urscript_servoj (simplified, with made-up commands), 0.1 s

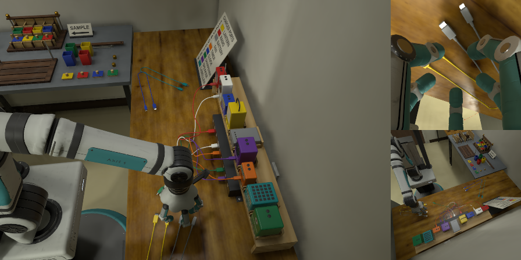R joints 2 7 112 -4 62 112, 509 -36 118, -3 -7 -100, -37 -93 7, 52, tips 0 -34 147, 33 -11 146, 20 27 147, -20 28 147, -32 -11 146. Torso joints 470. Base. Camera 511 -348 906, 8 62 -78, 99 -12 1
servoj([0.0430, 0.1245, 1.9571, -0.0764, 1.0825, 1.9469])
rq_move(171)
set_thumb([0.000, -0.034, 0.147])
set_index([0.033, -0.011, 0.146])
set_middle([0.020, 0.027, 0.147])
set_ring([-0.020, 0.028, 0.147])
set_little([-0.032, -0.011, 0.146])
set_torso([0.470])
set_base([0.000, 0.000, 0.0000])

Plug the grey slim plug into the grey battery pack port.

servoj([0.0444, 0.1455, 1.9443, -0.0765, 1.0743, 1.9459])
set_little([-0.032, -0.010, 0.146])
